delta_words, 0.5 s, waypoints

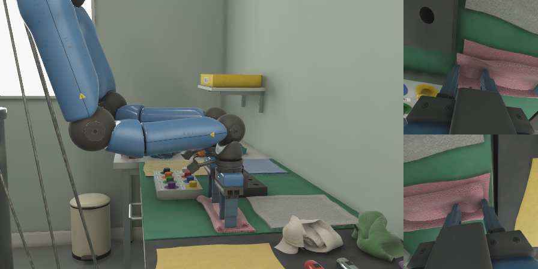R 69 358 960, 0 100 0, 19 0 -98, 44. L 42 358 1141, 1 100 0, 19 0 -98, 44. Base. Camera 1181, 0 15 99, 100 -1 0

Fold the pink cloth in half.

R down 1 away 1 tipaway 0 close 10 L near 1 tipaway 0 close 10 B500500500
